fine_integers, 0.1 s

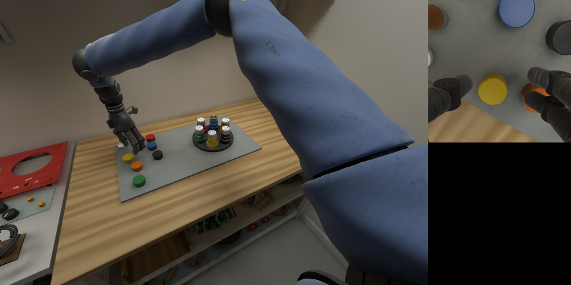R 790 155 942, -1 0 -100, -75 -66 1, 61, tips 0 -43 176, 15 41 178, -15 41 178. Base. Camera 138 -28 1433, 73 -23 -64, -30 -95 0
79045,15475,94199,28557,-12965,-110,6106,0,-4259,17585,1517,4106,17782,-1517,4089,17758,0,0,0

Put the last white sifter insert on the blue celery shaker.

82964,18945,93362,28816,-12616,-140,6149,0,-4210,17584,1517,4141,17777,-1517,4099,17752,0,1,-3
